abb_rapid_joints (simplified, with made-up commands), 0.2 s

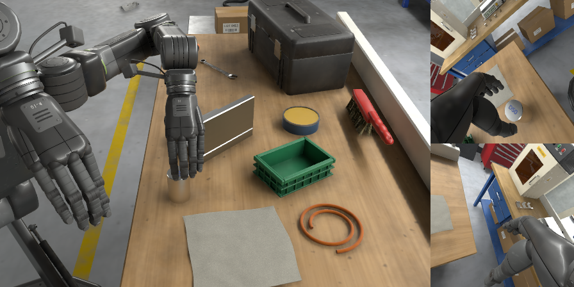R joints 136 14 -83 100 -90 97 -94, 435 30 1099, 0 0 -100, 100 0 0, 96, tips 15 -12 123, 21 106 124, 4 106 125, -13 107 122, -28 104 102. L joints 104 104 -75 137 108 -66 -7, 319 316 926, 0 0 -100, -75 66 0, 76, tips 15 -1 125, 21 -92 126, 4 -92 125, -12 -92 122, -27 -94 107. Torso joints 176. Camera 886 -175 1503, -56 59 -58, 73 68 0
T_ROB_R: MoveAbsJ [135.8,14.3,-82.6,99.9,-89.7,97.2,-94.4], v10, fine, tool0;
T_ROB_R: g_MoveTo 96.0;
T_ROB_R: Set_thumb [14.9,-12.0,123.1];
T_ROB_R: Set_index [21.1,105.6,124.2];
T_ROB_R: Set_middle [3.9,106.3,125.3];
T_ROB_R: Set_ring [-12.6,106.7,121.6];
T_ROB_R: Set_little [-28.2,104.3,102.2];
T_ROB_L: MoveAbsJ [104.3,104.3,-75.4,137.5,107.8,-66.5,-7.1], v10, fine, tool0;
T_ROB_L: g_MoveTo 75.8;
T_ROB_L: Set_thumb [15.0,-1.4,124.6];
T_ROB_L: Set_index [21.2,-92.3,125.6];
T_ROB_L: Set_middle [3.7,-92.2,125.2];
T_ROB_L: Set_ring [-12.5,-92.5,121.7];
T_ROB_L: Set_little [-27.3,-94.3,107.2];
Set_torso [176.4];

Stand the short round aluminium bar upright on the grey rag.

T_ROB_L: MoveAbsJ [104.4,105.3,-75.3,137.9,108.7,-66.7,-8.3], v40, fine, tool0;
T_ROB_L: g_MoveTo 75.9;
T_ROB_L: Set_thumb [15.1,-2.2,124.5];
T_ROB_L: Set_index [21.1,-92.5,125.6];
T_ROB_L: Set_middle [3.8,-92.8,125.2];
T_ROB_L: Set_ring [-12.4,-92.7,121.7];
T_ROB_L: Set_little [-27.2,-94.5,107.6];
